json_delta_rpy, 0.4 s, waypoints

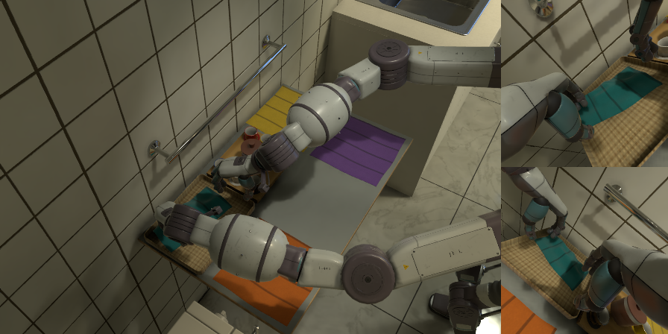R 880 219 110, 7 -1 -100, 100 -3 7, 62, tips 21 17 153, 30 99 154, 6 100 154. L 995 390 69, 2 -2 -100, -87 49 -3, 48, tips 22 -23 153, 30 -92 155, 6 -92 155. Base. Camera 507 987 1278, 24 -58 -78, -94 -35 -2

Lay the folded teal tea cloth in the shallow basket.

{"right": {"position": {"x": 0.0, "y": 0.1, "z": -0.1}, "thumb": {"thumb_x": 0.2, "thumb_y": -0.3, "thumb_z": 0.0}, "index": {"index_x": 0.0, "index_y": 0.2, "index_z": 0.0}, "middle": {"middle_x": 0.0, "middle_y": 0.1, "middle_z": 0.0}}, "left": {"position": {"x": 23.9, "y": -15.2, "z": -21.3}, "rotation": {"roll": 0.3, "pitch": 0.0, "yaw": -2.3}, "grip": 0.30, "thumb": {"thumb_x": 0.0, "thumb_y": -5.5, "thumb_z": 0.0}, "index": {"index_x": 0.0, "index_y": 7.7, "index_z": 0.0}, "middle": {"middle_x": 0.0, "middle_y": 7.8, "middle_z": 0.0}}, "base": {"forward": 0.0, "left": -0.1, "turn_left": 0.0}}
